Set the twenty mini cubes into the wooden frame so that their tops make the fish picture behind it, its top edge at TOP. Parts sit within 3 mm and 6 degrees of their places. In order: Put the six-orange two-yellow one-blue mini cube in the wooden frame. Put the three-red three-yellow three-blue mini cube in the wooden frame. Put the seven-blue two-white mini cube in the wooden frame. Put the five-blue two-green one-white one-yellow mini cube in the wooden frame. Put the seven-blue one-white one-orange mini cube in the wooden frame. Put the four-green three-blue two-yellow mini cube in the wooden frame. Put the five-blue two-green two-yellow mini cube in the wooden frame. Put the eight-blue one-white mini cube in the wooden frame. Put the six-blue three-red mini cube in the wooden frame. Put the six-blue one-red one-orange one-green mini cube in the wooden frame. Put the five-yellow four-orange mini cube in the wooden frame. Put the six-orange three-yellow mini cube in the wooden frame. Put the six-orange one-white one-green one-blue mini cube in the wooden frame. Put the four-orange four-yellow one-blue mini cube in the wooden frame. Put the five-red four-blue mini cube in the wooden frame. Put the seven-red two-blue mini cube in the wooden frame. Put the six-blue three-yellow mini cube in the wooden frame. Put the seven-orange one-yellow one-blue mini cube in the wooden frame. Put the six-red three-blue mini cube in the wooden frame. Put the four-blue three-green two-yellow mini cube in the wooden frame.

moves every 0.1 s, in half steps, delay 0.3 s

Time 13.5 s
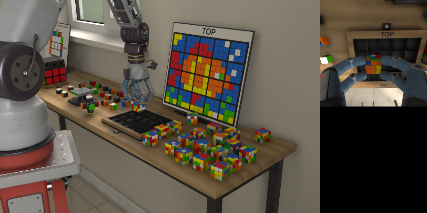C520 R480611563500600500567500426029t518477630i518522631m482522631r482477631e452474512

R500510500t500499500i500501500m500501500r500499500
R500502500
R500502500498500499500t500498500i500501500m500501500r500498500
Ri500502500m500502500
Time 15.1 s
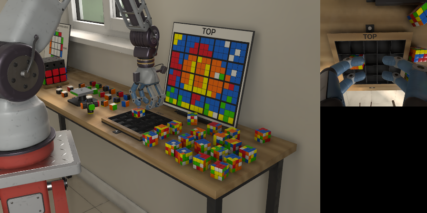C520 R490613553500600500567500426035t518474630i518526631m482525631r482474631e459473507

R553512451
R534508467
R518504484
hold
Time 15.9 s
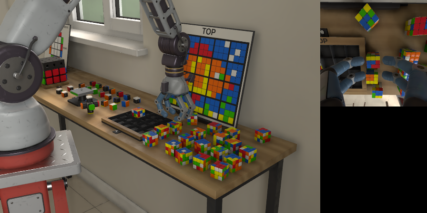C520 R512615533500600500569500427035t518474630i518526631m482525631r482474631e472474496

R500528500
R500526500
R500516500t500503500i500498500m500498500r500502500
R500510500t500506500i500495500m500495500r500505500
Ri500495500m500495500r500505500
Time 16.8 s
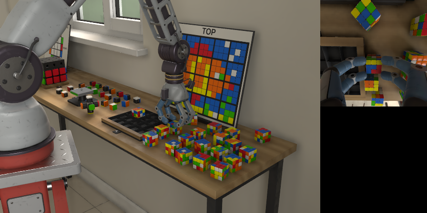C520 R512621533500600500569500428029t518478631i518523631m482522631r482478631e475478499

R498460499
R497452501500498500500m500493497
R492456503500484500500
R485466504498466499500
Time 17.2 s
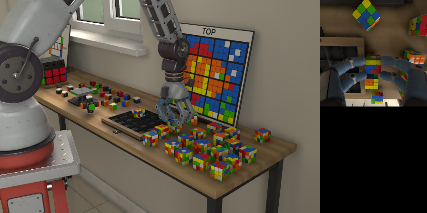C520 R512618533500600500569500428029t518478630i518522631m482522630r482477631e474476498

R476476505498444499500
R468486508499428502500
R463492510499420502500
R460496511500416500500
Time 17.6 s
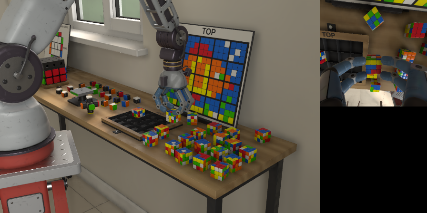C520 R510610533500600500578500437029t518478630i518522630m482522630r482477631e469470495

R461496509500412500500
R461498509500412500500
R461498509500412500500
R460498511500412500500
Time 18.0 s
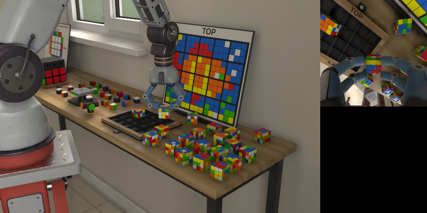C520 R503607535500600499598500482029t518478630i518522630m482522630r482477631e464468495

R461500509499414502500
R461500509499414502500
R460500511500412500500
R460502511500412500500
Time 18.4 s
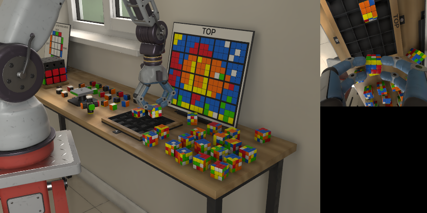C520 R494607537500600500585500553029t518478630i518522630m482522630r482477631e459466496

R462502511500412500500
R461502509500412500500
R459504508500412500500
R460504511499414502500
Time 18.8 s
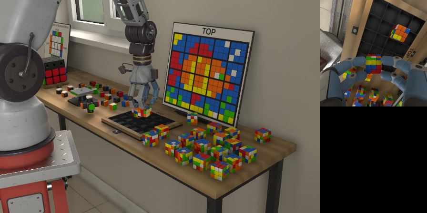C520 R485607539500600499536500593029t518478630i518522630m482522630r482477631e455465498

R465504510499420502500
R468504508500430500500
R476504505500446500500
R483502503500464500500
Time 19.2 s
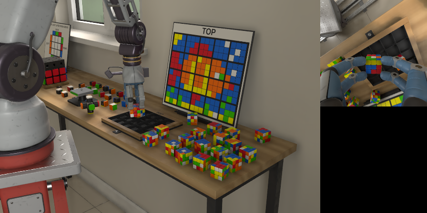C520 R477608541500600499472500596029t518478630i518522630m482522630r482477631e451464499

R493502501502482501500
R497500501
hold
R500500500500500500500
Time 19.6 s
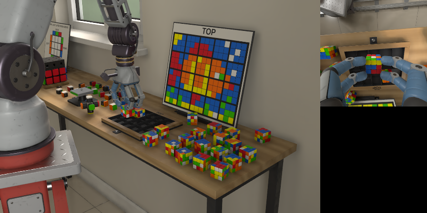C520 R472608542500600499436500577029t518478630i518522630m482522630r482477631e448464501

R500502500
R500508500498496499500
R497516501498494499500
R497528501
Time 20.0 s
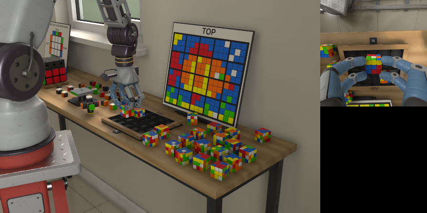C520 R471608542500600500434500575029t518478630i518522630m482522630r482477631e448464500

R500536500500498500500
R500538500
R500532500i500494497m500495498r500506497
R500522500t500501499i500498499m500498499r500502499
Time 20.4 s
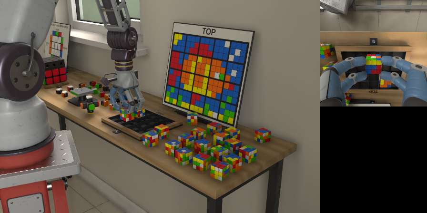C520 R471613542500600499432500573029t518478630i518522630m482522630r482477631e449466503

R500510500t500499500i500501500m500501500r500499500
R500504500
Rt500498500i500502500m500502500r500499500
Rt500498500i500503500m500503500r500498500
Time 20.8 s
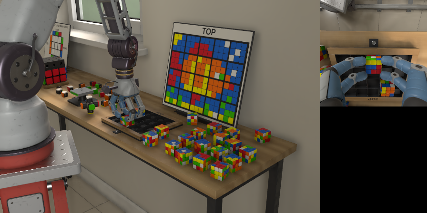C520 R471619542500600499431500573029t518478630i518522630m482522630r482477631e451470507

Rt500498500i500502500r500498500
R500498500
R500488500
R502478496500502500500
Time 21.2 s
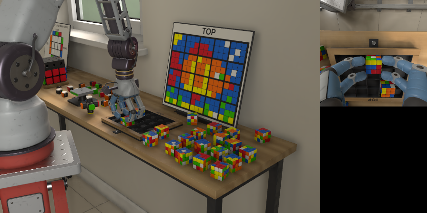C520 R471619542500600499431500573033t518476630i518525631m482524630r482476631e451471508

R515472481500516500500
R531474461500536500500
R550480437500558500500
R565488419500574500500
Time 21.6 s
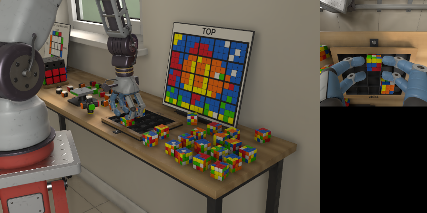C520 R471616542500600499433500574035t518475630i518525631m482525630r482475631e451469506

R575494406500586500500
R578498404500590500500
R578502399500592500500
R577506401498590499500
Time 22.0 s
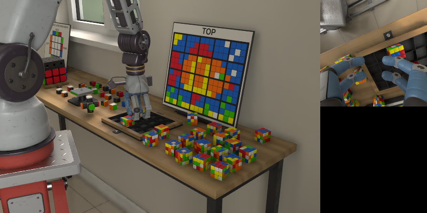C520 R483612527500600500472500596035t518475630i518525631m482525630r482475631e456465497

R572510407498584499500
R565512419498574499500
R549510439499556497500
R533506460499538497500
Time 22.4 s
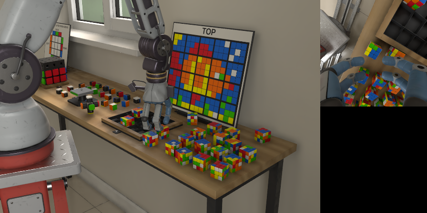C520 R500613507499600500539500592035t518475630i518525631m482525630r482475631e467464484

R515504481500518500500
R505502494500506500500
hold
hold
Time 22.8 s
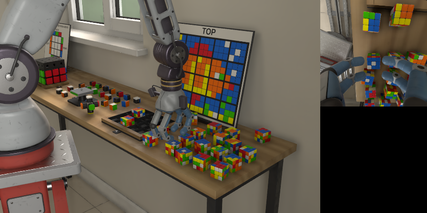C520 R508615495500600500569500573035t518475630i518525631m482525630r482475631e475465477

R502516501
R502530501498502499500
R502528501
R500516500500500500500t500503500i500498500m500499500r500502500
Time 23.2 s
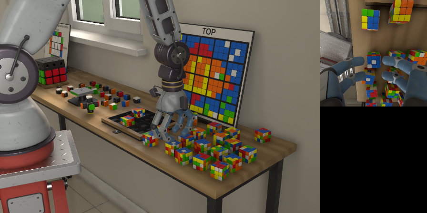C520 R509615495500600500571500571035t518475630i518525631m482525630r482475631e475466476

R500510500t500506500i500495500m500496500r500505500
Rr500505500
Ri500496500m500496500r500504500
Rt500500499i500497498m500498499r500502498
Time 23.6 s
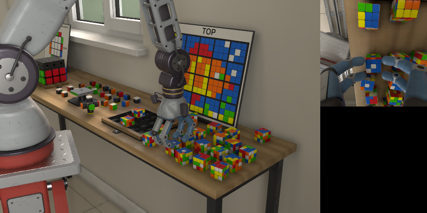C520 R509620495500600499571500570034t518475630i518525631m482525630r482475631e479469479

R500490500t500502498i500493497m500495498r500505497
R498478499t500504497i500491495m500492496r500508496
R498460499t500504498m500493497
R498452504500504500500
R499454522500518500500i500492496
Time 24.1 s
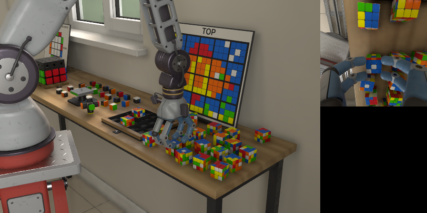C520 R510620495500600499571500570029t518478630i518523631m482522630r482478631e479469478

R498466543500536500500
R496474568500560500500
R495480590502578501500
R494488602502590501500
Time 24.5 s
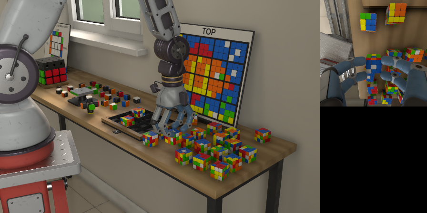C520 R509611496500600500575500566029t518478630i518523631m482522630r482478631e472463476

R494496607502594501500
R493502609502596501500
R493504609502596501500
R493506600500590500500
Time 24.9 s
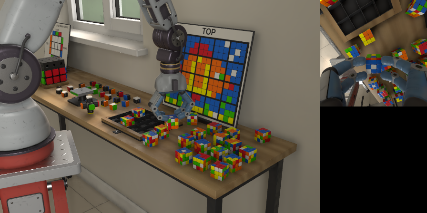C520 R508607511500600499596500527029t518478630i518523631m482522630r482478631e467464484

R494508587500580500500
R497508566502560501500
R497506545502540501500
R498502523503522499500
